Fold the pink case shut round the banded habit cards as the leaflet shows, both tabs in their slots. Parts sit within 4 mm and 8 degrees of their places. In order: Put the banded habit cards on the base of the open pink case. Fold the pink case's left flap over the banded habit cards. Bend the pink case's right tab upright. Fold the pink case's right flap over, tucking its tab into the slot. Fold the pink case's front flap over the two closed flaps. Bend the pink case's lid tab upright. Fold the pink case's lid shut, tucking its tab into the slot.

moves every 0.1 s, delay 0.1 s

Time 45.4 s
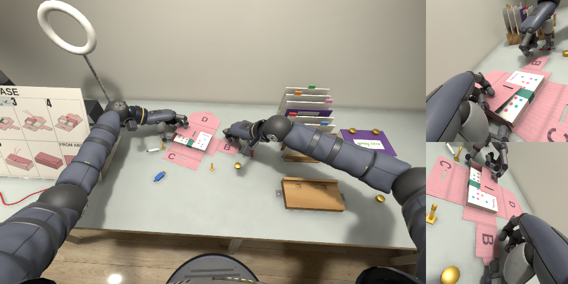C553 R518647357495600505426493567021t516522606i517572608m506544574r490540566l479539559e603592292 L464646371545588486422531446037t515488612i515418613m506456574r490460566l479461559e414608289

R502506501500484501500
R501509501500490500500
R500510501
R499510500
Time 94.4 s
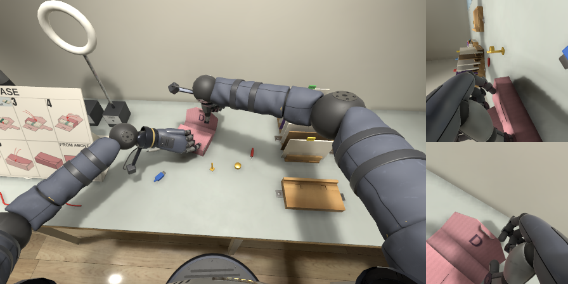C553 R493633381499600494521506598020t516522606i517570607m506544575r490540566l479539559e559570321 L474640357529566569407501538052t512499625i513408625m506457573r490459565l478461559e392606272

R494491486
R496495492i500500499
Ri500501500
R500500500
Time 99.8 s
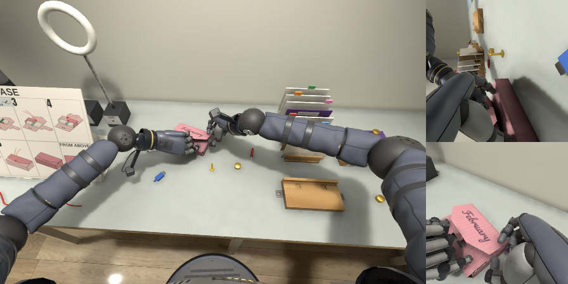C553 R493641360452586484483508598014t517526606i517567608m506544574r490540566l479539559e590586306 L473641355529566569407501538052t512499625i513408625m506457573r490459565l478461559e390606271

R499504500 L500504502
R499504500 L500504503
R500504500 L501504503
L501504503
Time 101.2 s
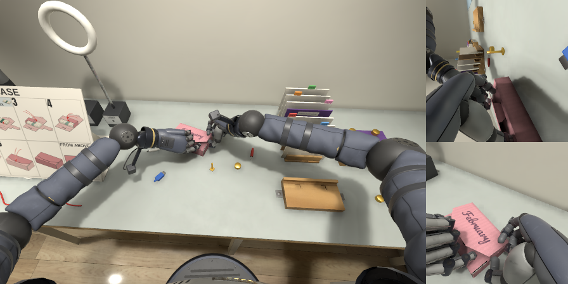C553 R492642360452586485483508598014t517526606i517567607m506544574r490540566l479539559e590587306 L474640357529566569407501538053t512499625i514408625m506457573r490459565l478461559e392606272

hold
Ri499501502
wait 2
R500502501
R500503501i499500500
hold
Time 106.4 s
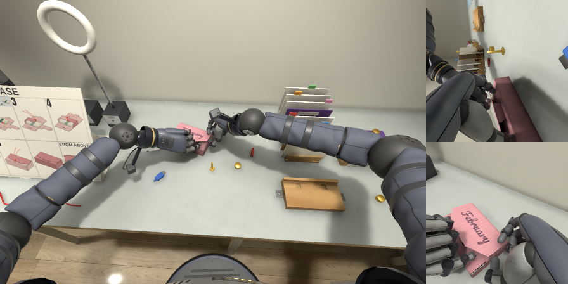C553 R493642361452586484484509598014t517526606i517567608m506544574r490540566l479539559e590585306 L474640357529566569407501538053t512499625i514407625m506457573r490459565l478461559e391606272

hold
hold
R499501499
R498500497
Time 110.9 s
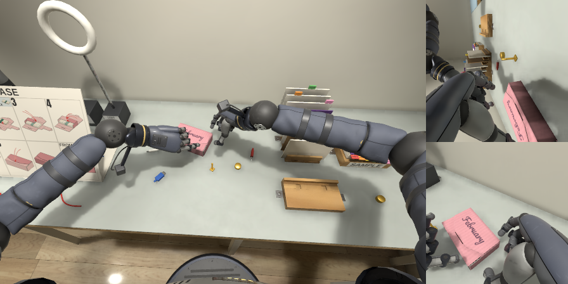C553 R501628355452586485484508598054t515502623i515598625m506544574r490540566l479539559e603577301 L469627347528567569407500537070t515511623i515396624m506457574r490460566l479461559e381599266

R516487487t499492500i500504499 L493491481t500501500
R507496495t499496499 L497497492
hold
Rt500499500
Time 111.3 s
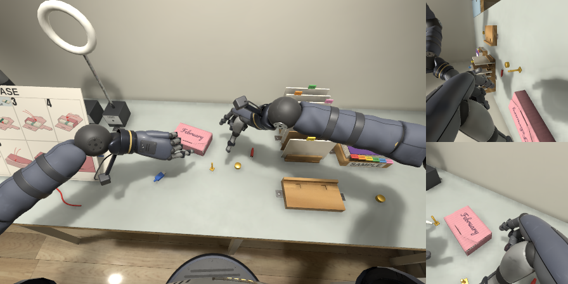C553 R507622351452586484484509598071t515488623i515605624m506544574r490540566l479539559e607575299 L467623341528567569407501537072t515512623i515394623m506457574r490460566l479461559e378596262

hold
R500499499 L500500499
hold
R500500500
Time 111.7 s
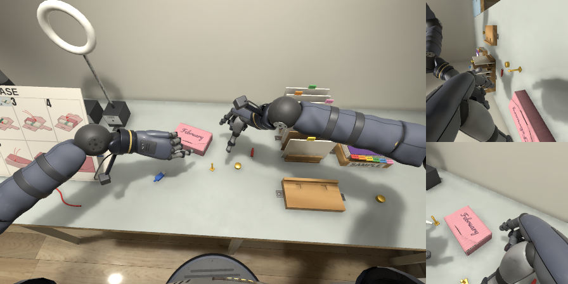C553 R507622351452586484483509598072t515488623i515605624m506544574r490540566l479539559e607574299 L467623341528567569407501538072t515512623i515394623m506457574r490460566l479461559e378596262

hold
hold
hold
hold
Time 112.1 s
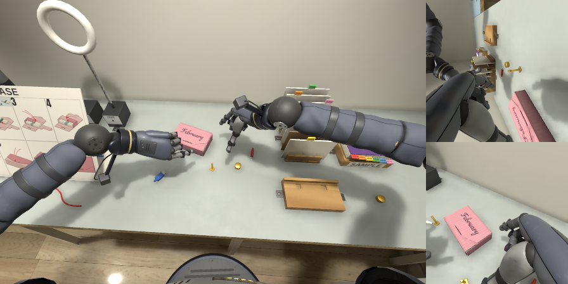C553 R507622351452586484483509598072t515488623i515605624m506544574r490540566l479539559e607575299 L467624340528567569407501538072t515512623i515394623m506457574r490460566l479461559e378596262

hold
hold
hold
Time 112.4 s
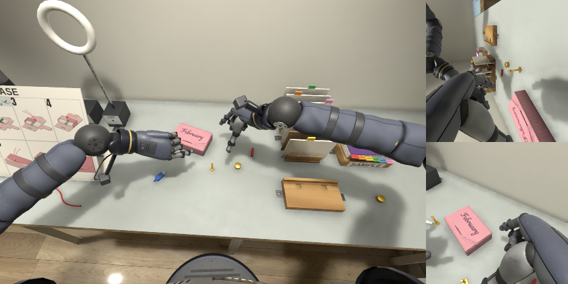C553 R507623351452586484483509598072t515488623i515605624m506544574r490540566l479539559e607575299 L467624340528567569407501538072t515512623i515394623m506457574r490460566l479461559e378596262

hold
hold
hold
hold
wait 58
done
